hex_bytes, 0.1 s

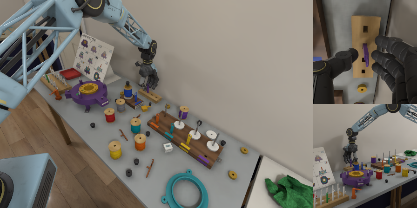R -15 569 886, 4 100 5, 65 -7 76, 24, tips 0 -25 176, 30 26 178, 0 23 178, -30 26 178. Base. Camera 645, 5 63 78, 100 -8 0

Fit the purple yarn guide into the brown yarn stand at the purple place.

800800800800800800F7B80084D7C08008008008007C07C0800800800800800800
